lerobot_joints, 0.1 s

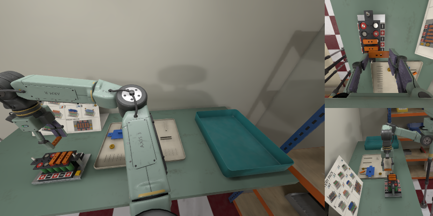R joints -3 110 -83 84 -70 99 1, 599 402 181, 0 -1 -100, 100 -4 0, 51. Torso joints 616. Base. Camera 243 -11 562, 81 -10 -58, -12 -99 0
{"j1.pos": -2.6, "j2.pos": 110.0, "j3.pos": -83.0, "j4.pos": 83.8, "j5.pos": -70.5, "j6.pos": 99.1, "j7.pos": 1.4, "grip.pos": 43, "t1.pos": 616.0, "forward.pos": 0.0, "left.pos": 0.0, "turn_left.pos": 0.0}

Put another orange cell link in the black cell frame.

{"j1.pos": -10.1, "j2.pos": 109.5, "j3.pos": -85.0, "j4.pos": 78.6, "j5.pos": -71.5, "j6.pos": 98.4, "j7.pos": 2.4, "grip.pos": 35, "t1.pos": 615.9, "forward.pos": 0.0, "left.pos": 0.0, "turn_left.pos": 0.0}
